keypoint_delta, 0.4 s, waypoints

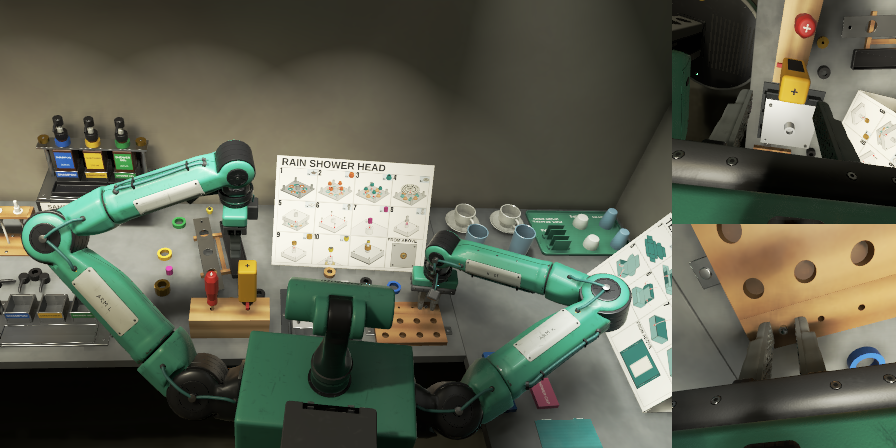R 358 1279 1067, 0 100 0, -100 0 5, 21. L -120 982 961, 0 100 -1, -8 0 100, 58. Base. Camera 1306, 6 69 72, 100 -9 0

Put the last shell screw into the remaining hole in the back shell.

R500500501479500500521500498 L500500500 B500500500
